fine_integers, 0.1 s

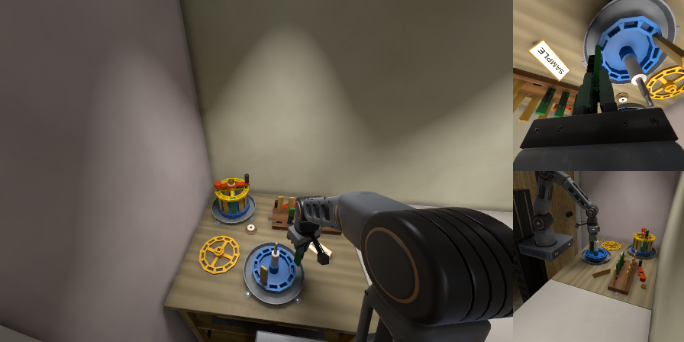R 402 71 191, 0 0 -100, -57 82 0, 8. Base. Camera 27 177 769, 80 10 -59, 12 -99 0
40235,7121,19095,9417,-29968,18,800,0,0,0

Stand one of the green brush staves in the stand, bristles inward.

38933,8481,19107,12000,-29038,12,0,1,0,3
